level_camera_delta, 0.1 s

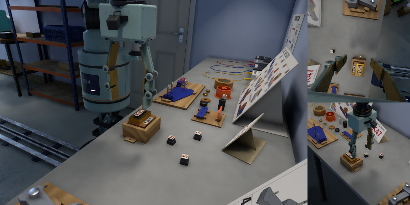R -61 226 532, 0 100 0, -89 0 46, 100. Camera 1217, 1 41 91, 100 -4 0

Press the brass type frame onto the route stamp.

done
